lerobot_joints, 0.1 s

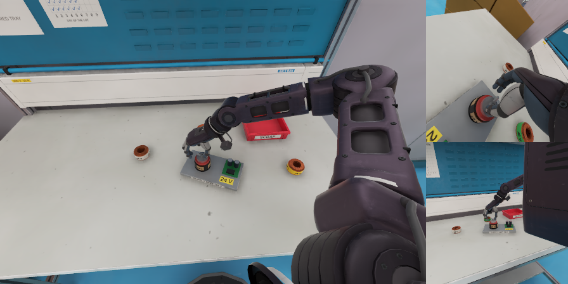R joints 100 59 -122 108 97 -29 -15, 474 -172 84, 0 0 -100, 56 83 0, 36, tips 12 15 105, 20 64 106, 5 64 106, -9 33 55, -18 33 50. Torso joints 643. Base. Head -28 48. Camera 120 -40 563, 59 -31 -74, -47 -88 0
{"j1.pos": 100.1, "j2.pos": 59.1, "j3.pos": -122.4, "j4.pos": 108.0, "j5.pos": 97.3, "j6.pos": -29.5, "j7.pos": -15.2, "grip.pos": 45, "thumb_x.pos": 12.5, "thumb_y.pos": 14.9, "thumb_z.pos": 104.6, "index_x.pos": 19.9, "index_y.pos": 63.8, "index_z.pos": 105.6, "middle_x.pos": 5.2, "middle_y.pos": 63.7, "middle_z.pos": 105.5, "ring_x.pos": -8.6, "ring_y.pos": 33.3, "ring_z.pos": 55.3, "little_x.pos": -17.9, "little_y.pos": 33.1, "little_z.pos": 49.7, "t1.pos": 643.2, "forward.pos": 0.0, "left.pos": 0.0, "turn_left.pos": 0.0, "pan.pos": -28.0, "tilt.pos": 47.9}

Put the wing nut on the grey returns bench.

{"j1.pos": 99.6, "j2.pos": 59.0, "j3.pos": -121.7, "j4.pos": 106.1, "j5.pos": 100.0, "j6.pos": -30.1, "j7.pos": -18.4, "grip.pos": 45, "thumb_x.pos": 12.6, "thumb_y.pos": 15.0, "thumb_z.pos": 104.5, "index_x.pos": 19.8, "index_y.pos": 64.2, "index_z.pos": 105.8, "middle_x.pos": 5.2, "middle_y.pos": 63.8, "middle_z.pos": 105.5, "ring_x.pos": -8.7, "ring_y.pos": 33.4, "ring_z.pos": 55.2, "little_x.pos": -17.6, "little_y.pos": 33.1, "little_z.pos": 49.6, "t1.pos": 643.2, "forward.pos": 0.0, "left.pos": 0.0, "turn_left.pos": 0.0, "pan.pos": -28.0, "tilt.pos": 47.9}
